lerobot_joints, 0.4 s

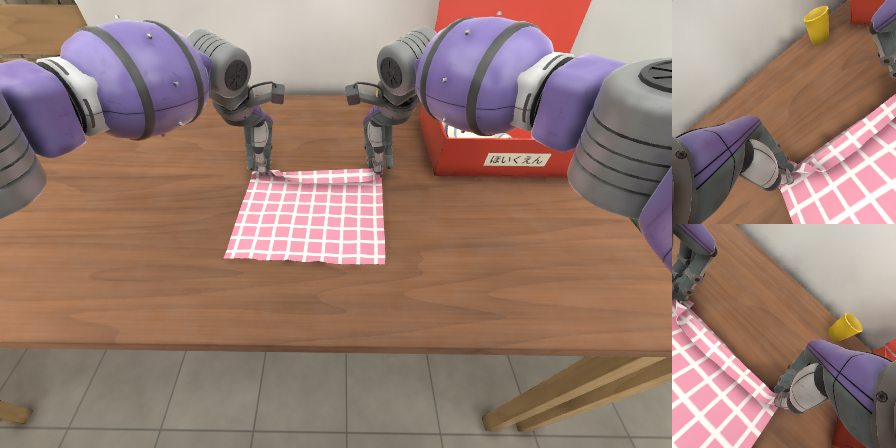R joints 120 14 -99 48 -96 61 -152, 691 -78 33, -25 -5 -97, 95 17 -25, 0, tips 14 39 125, 21 52 126, 4 50 126, -13 47 122. L joints 120 22 -99 53 82 -60 31, 693 144 31, -24 2 -97, -97 7 24, 0, tips 14 -38 125, 20 -50 126, 3 -48 125, -12 -47 122. Torso joints 329. Base. Head 0 49. Camera 191 0 426, 66 0 -75, 0 -100 0
{"right_j1.pos": 120.1, "right_j2.pos": 13.6, "right_j3.pos": -99.3, "right_j4.pos": 48.4, "right_j5.pos": -96.3, "right_j6.pos": 60.8, "right_j7.pos": -151.8, "right_grip.pos": 0, "right_thumb_x.pos": 14.4, "right_thumb_y.pos": 39.4, "right_thumb_z.pos": 124.7, "right_index_x.pos": 21.4, "right_index_y.pos": 52.1, "right_index_z.pos": 125.7, "right_middle_x.pos": 4.0, "right_middle_y.pos": 50.4, "right_middle_z.pos": 125.6, "right_ring_x.pos": -12.7, "right_ring_y.pos": 47.2, "right_ring_z.pos": 121.5, "left_j1.pos": 119.9, "left_j2.pos": 22.3, "left_j3.pos": -98.8, "left_j4.pos": 53.4, "left_j5.pos": 82.0, "left_j6.pos": -60.2, "left_j7.pos": 31.1, "left_grip.pos": 0, "left_thumb_x.pos": 14.4, "left_thumb_y.pos": -38.3, "left_thumb_z.pos": 124.9, "left_index_x.pos": 20.1, "left_index_y.pos": -50.3, "left_index_z.pos": 125.6, "left_middle_x.pos": 3.5, "left_middle_y.pos": -48.1, "left_middle_z.pos": 125.4, "left_ring_x.pos": -12.3, "left_ring_y.pos": -47.0, "left_ring_z.pos": 122.0, "t1.pos": 328.8, "forward.pos": 0.0, "left.pos": 0.0, "turn_left.pos": 0.0, "pan.pos": 0.1, "tilt.pos": 48.7}

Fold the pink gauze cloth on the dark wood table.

{"right_j1.pos": 119.1, "right_j2.pos": 16.0, "right_j3.pos": -98.5, "right_j4.pos": 53.2, "right_j5.pos": -101.9, "right_j6.pos": 57.8, "right_j7.pos": -145.7, "right_grip.pos": 0, "right_thumb_x.pos": 16.5, "right_thumb_y.pos": 54.3, "right_thumb_z.pos": 119.6, "right_index_x.pos": 20.4, "right_index_y.pos": 42.7, "right_index_z.pos": 122.3, "right_middle_x.pos": 4.8, "right_middle_y.pos": 46.4, "right_middle_z.pos": 123.7, "right_ring_x.pos": -12.7, "right_ring_y.pos": 47.2, "right_ring_z.pos": 121.5, "left_j1.pos": 119.7, "left_j2.pos": 24.5, "left_j3.pos": -99.7, "left_j4.pos": 57.9, "left_j5.pos": 78.2, "left_j6.pos": -56.8, "left_j7.pos": 35.3, "left_grip.pos": 0, "left_thumb_x.pos": 16.4, "left_thumb_y.pos": -54.1, "left_thumb_z.pos": 119.3, "left_index_x.pos": 20.1, "left_index_y.pos": -40.2, "left_index_z.pos": 121.8, "left_middle_x.pos": 4.0, "left_middle_y.pos": -45.0, "left_middle_z.pos": 123.7, "left_ring_x.pos": -12.3, "left_ring_y.pos": -47.2, "left_ring_z.pos": 121.9, "t1.pos": 328.4, "forward.pos": 0.0, "left.pos": 0.0, "turn_left.pos": 0.0, "pan.pos": 0.1, "tilt.pos": 48.7}
